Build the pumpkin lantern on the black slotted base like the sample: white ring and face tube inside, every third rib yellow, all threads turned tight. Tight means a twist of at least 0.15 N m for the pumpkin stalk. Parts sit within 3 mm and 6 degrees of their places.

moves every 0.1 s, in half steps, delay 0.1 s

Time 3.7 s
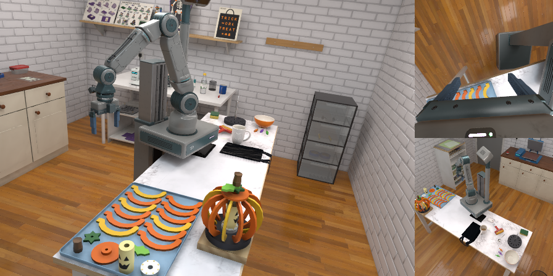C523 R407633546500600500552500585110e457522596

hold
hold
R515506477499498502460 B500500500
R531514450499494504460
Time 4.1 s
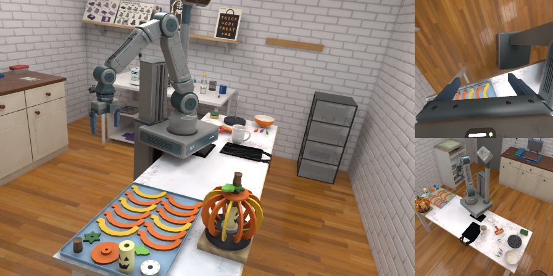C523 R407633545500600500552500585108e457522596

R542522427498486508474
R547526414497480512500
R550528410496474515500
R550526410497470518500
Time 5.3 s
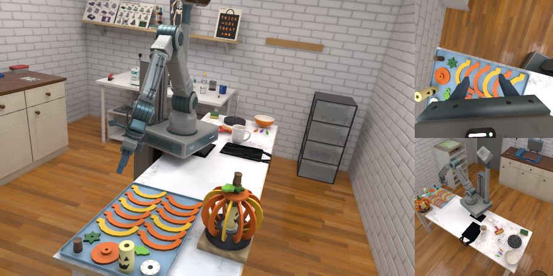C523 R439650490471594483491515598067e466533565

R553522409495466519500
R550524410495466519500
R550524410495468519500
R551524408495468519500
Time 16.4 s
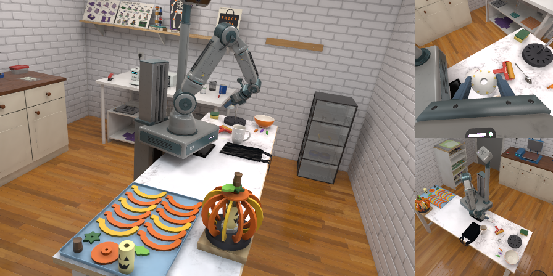C523 R548633691452571551574501568056e527527626

R520494620502526501500
R520494620502524501500
R520496620502522499500
R519496618502520499500
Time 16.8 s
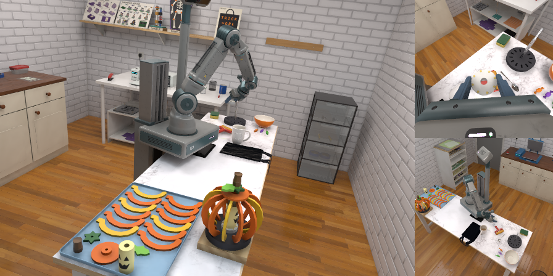C523 R552633716462571559584501553056e531530634

R519496618502518501500
R519496618502516501500
R517496615502512499500
R515496608502508499500
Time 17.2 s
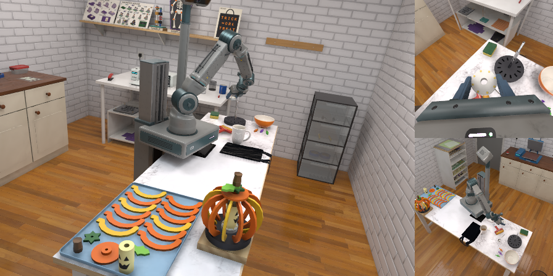C523 R556633740470571563591501542056e535536646

R510496588
R509498563
R505498535502502501500
hold
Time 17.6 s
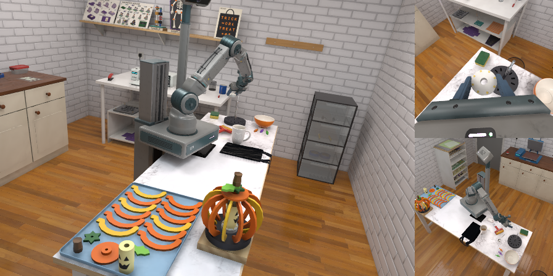C523 R558633759472571565592501539056e537542657

hold
hold
hold
hold
hold
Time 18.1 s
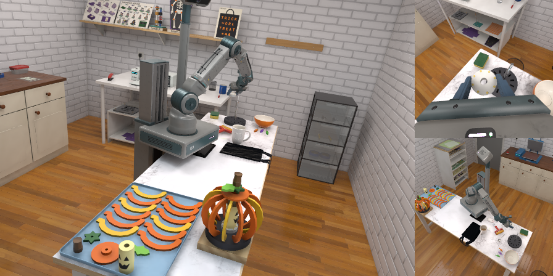C523 R558632760472571565592501538056e537543658

R517498521
R533496545
R543498560
R544498564
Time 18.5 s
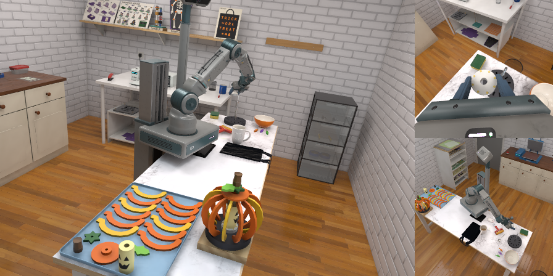C523 R563632767472571565592501539056e538546661

R539500555
R531504544
R524508532
R517512521
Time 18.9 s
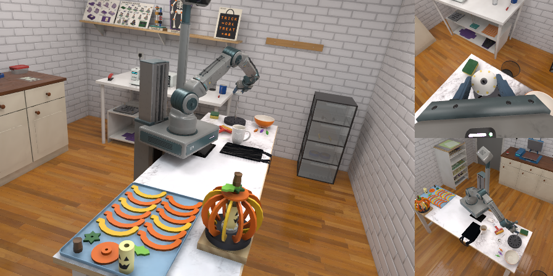C523 R571633778472571565592501538056e541557671

R511514513
R504518507
R501534502
R502546501
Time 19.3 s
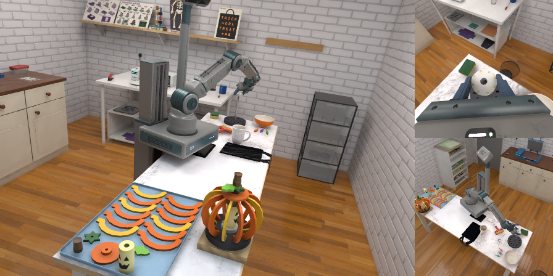C523 R572637781472571565592501538056e543562674

R502542499
R501530498
R498518499
R498514499
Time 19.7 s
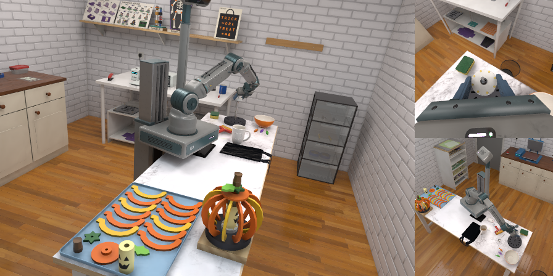C523 R573645781472571565592501538056e545566675

R498508499
hold
hold
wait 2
R500506500
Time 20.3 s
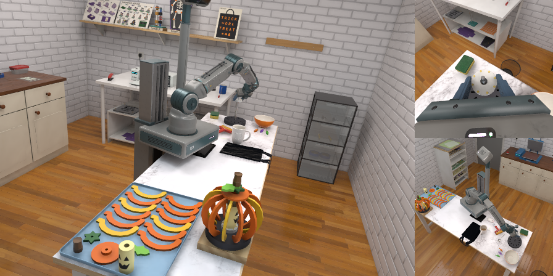C523 R573646781472571565592501538056e545567675

R498512499
R498514499
R500512500
hold
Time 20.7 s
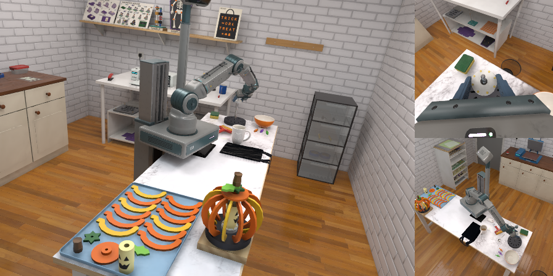C523 R572649781472571565592501538056e546568675

hold
hold
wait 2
R501522498
R501546498
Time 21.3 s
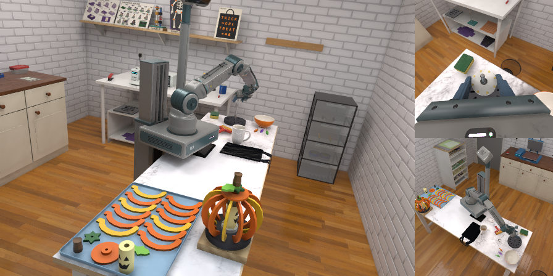C523 R572649781472571565592501538056e546569676

R500566500
R500574500
R500578500
R500576500
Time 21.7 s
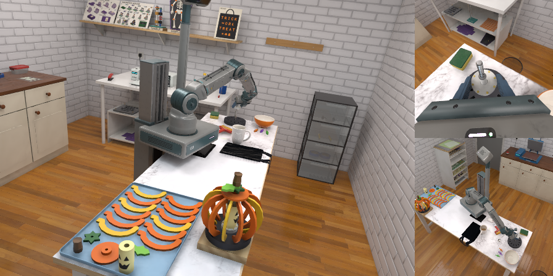C523 R572662781472571565592501538056e549576677

R501572498
R501566498
R501550498e501532511
R500534500e499524510
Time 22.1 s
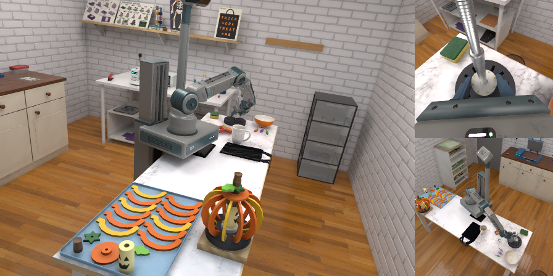C523 R572678781472571565592501538056e552587679

R500520500
R500512500
R500508500
hold
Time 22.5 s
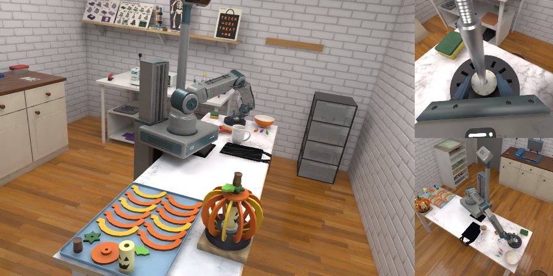C523 R572683781472570565592501538056e552590680

hold
R500504500
R500500500499500498511
hold
hold
